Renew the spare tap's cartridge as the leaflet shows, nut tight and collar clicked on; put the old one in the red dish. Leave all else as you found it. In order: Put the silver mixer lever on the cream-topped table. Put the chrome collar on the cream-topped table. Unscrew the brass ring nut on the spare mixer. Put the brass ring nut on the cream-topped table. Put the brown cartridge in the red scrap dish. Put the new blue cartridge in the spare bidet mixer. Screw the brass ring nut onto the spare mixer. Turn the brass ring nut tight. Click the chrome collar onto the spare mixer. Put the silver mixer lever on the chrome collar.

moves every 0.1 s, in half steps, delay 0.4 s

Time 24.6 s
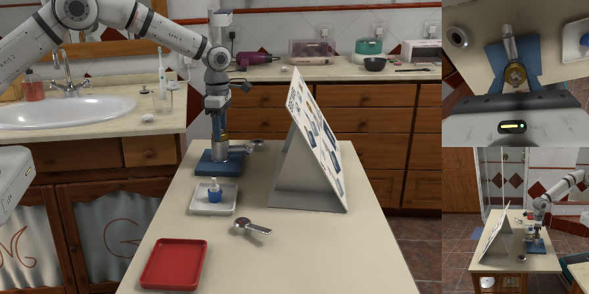C523 R496611526500600500489500401046e416515497

hold
R500498500500508500500
R500498500500546500500
R500498500500588500500
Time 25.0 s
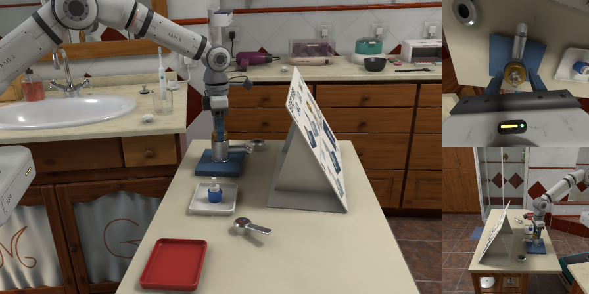C523 R496611525500600500510500400056e415515497

R500500500500614500500
R500500500500618500500
R500500500500618500500
R500500500500618500500
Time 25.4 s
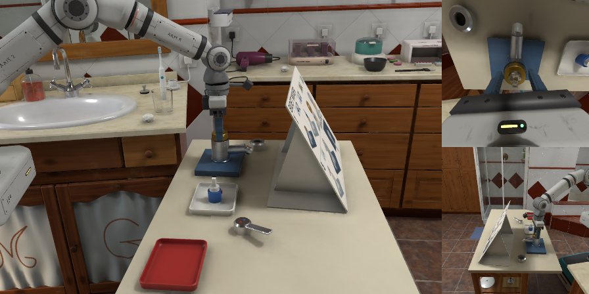C523 R496611525500600500470500405056e415515497

R500500500500620500500
R498500501500620500500
R498498501500618500500
R500498500500618500500
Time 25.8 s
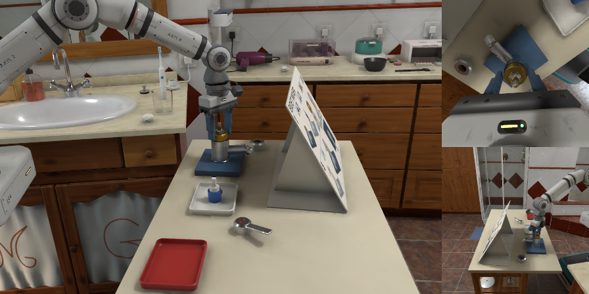C523 R496611526500600500415500448056e416515497

R500498500500618500500
R499500498500620500500
R499500498500620500500
R500500500500618500500
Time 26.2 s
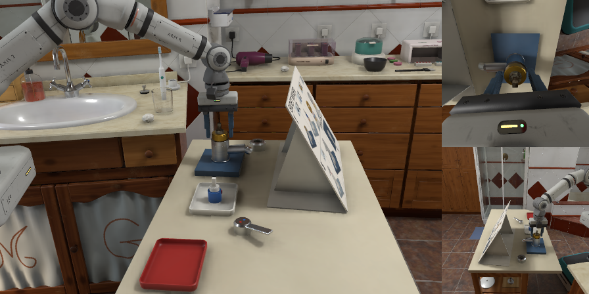C523 R496611526500600500407500538056e415515498

R500500500500618500500
R498500501500618500500
R500500500502620499500
R500500500502620499500
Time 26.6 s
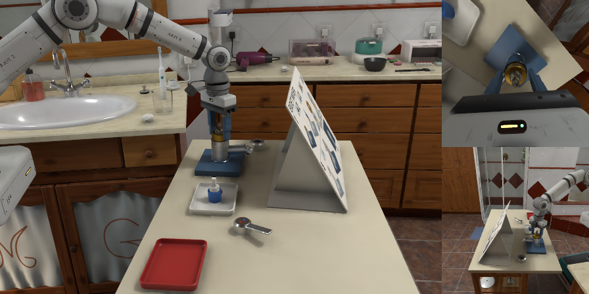C523 R496611525500600500456500590056e416515498

R500498500500620500500
R500498500500618500500
R500500500500618500500
R499500498500618500500
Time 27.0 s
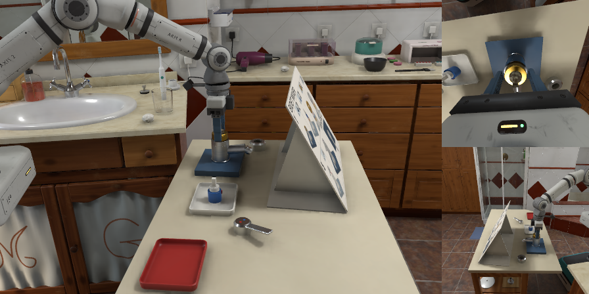C523 R496611525500600500536500593056e416515497

R498500501500618500500
R498498501499618498500
R500500500499620498500
R500498500500620500500
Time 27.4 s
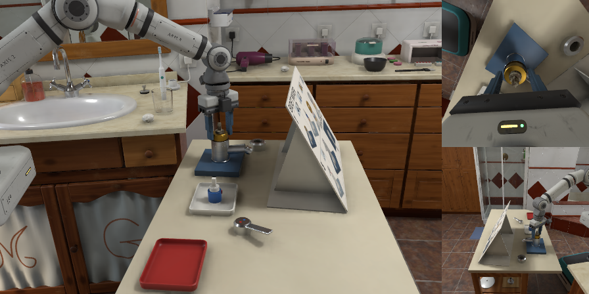C523 R496611525500600500593500537056e416515497

R500500500500620500500
R500500500500610500500
R500500500500572500500
R500498500500530500500
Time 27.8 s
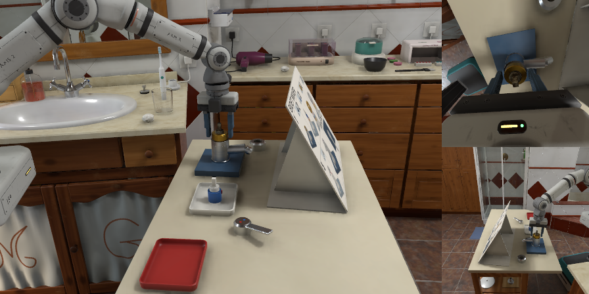C523 R496611526500600500585500447056e416515498

hold
R498500501500500500483
hold
hold
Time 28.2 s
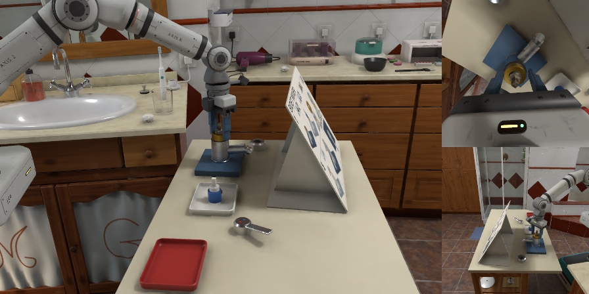C523 R496611526500600500555500417056e416515498

hold
R499500498500492500500
R499498498500454500492
R499498498500412500500
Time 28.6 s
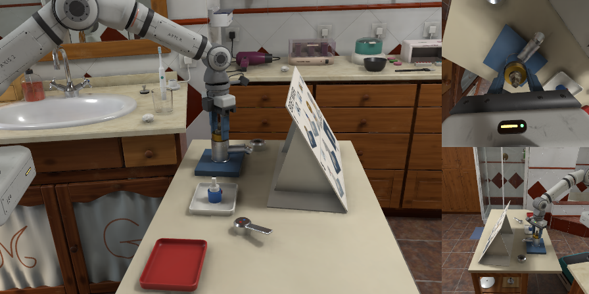C523 R496611526500600500555500416047e416515498

R499498498500386500500
R499498498500380500500
R499498498500380500500
R499498498500380500500
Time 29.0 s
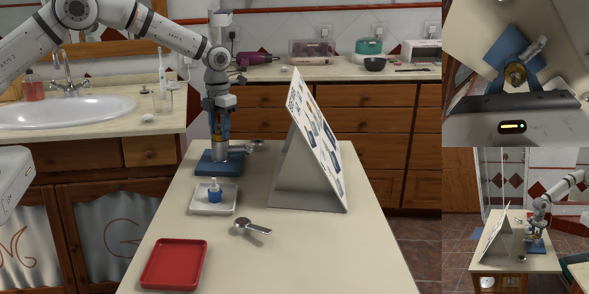C523 R496611526500600500577500436046e416515498

R499498498500380500500
R499498498500380500500
R499498498500382500500
R499498498500382500500
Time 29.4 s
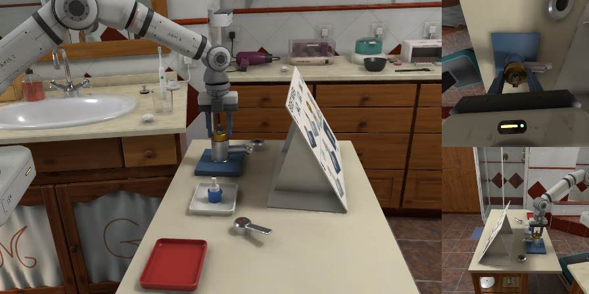C523 R496611526500600500597500524046e415515498

R499498498500380500500
R499498498500380500500
R499498498500380500500
R499498498500380500500
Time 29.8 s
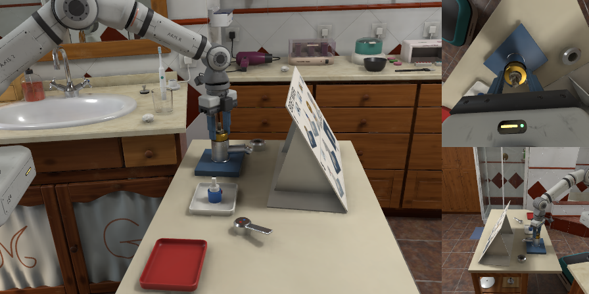C523 R496611526500600500549500587046e415514497

R499498498498380501500
R499498498498380501500
R499498498500382500500
R499498498500382500500
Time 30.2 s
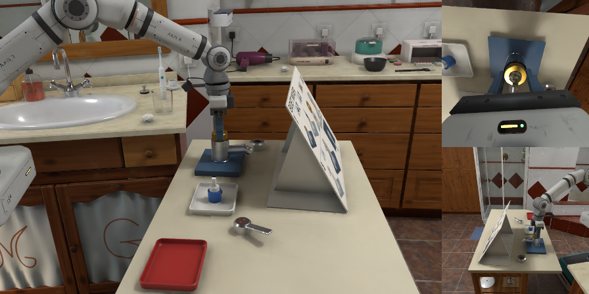C523 R496611526500600500478500598046e415514497

R499498498500380500500
R499498498498380501500
R499498498498382501500
R499498498500382500500
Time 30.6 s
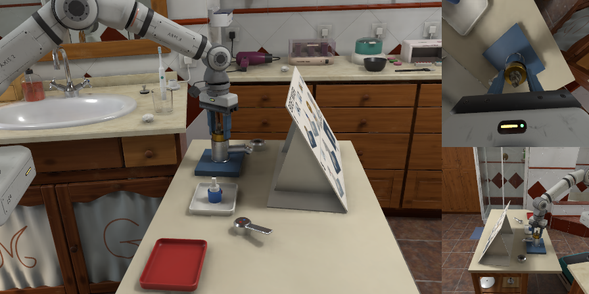C523 R496610526500600501414500550046e415515497

R499498498500380500500
R499498498500380500500
R499498498500380500500
R499498498500382500500
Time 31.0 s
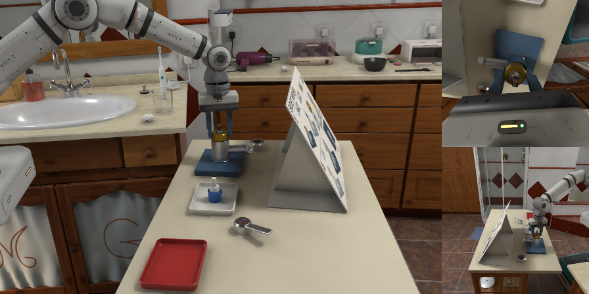C523 R496610526500600500408500460046e416515498

R499498498500382500500
R499498498500388500500
R499498498500426500500
hold
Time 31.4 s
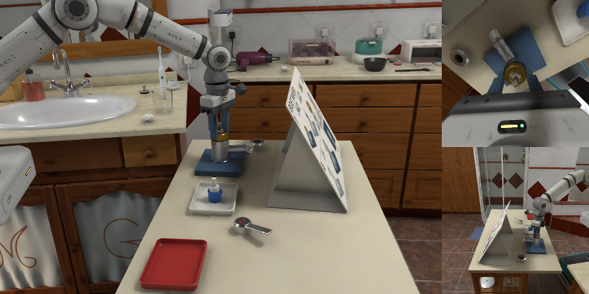C523 R496610526500600500458500409046e416515498

hold
R499500498500500500500
hold
hold
